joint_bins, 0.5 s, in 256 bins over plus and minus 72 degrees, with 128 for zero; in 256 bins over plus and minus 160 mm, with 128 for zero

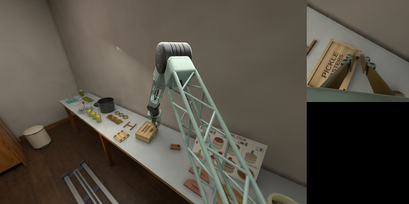R joints -15 48 100 -50 15 74, 945 178 119, 41 -9 -91, -21 -98 0, 26. Torso joints 150. Base. Head 0 27. Camera 72 210 830, 89 0 -45, 0 -100 0

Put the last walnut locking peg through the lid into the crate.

137 119 146 141 113 98 38 128 128 128 128 128 128
